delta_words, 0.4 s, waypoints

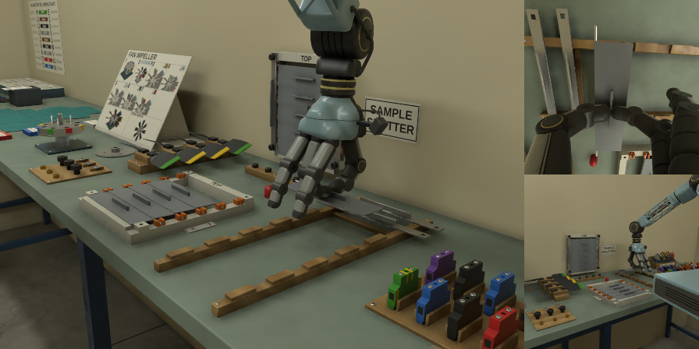R 119 303 878, -5 100 -4, -78 -6 -62, 0, tips 0 -13 157, 30 99 175, 0 9 160, -30 101 174. Camera 1225, 0 29 96, 100 0 0

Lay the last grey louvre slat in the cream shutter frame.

R left 102 up 16 away 68 tipleft 1t500502499i500501499m500495497r500499500
